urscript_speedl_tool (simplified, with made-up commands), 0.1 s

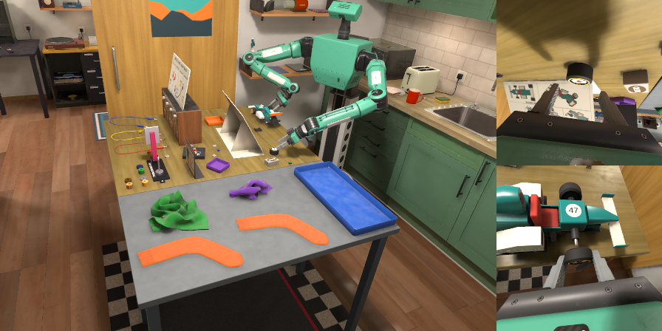R 216 909 2307, -68 73 -5, -38 -30 88, 45. L 226 892 1737, -75 65 13, -19 -2 -98, 71. Base. Camera 954, 3 51 86, 100 -6 0

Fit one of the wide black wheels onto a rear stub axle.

right: speedl(in_tool([0.000, 0.000, 0.000, 0.00, 0.00, 0.00]), a=5)
right: rq_move(173)
left: speedl(in_tool([0.028, -0.004, 0.078, 0.06, 0.02, -0.07]), a=5)
left: rq_move(91)
set_base([0.000, 0.000, 0.00])
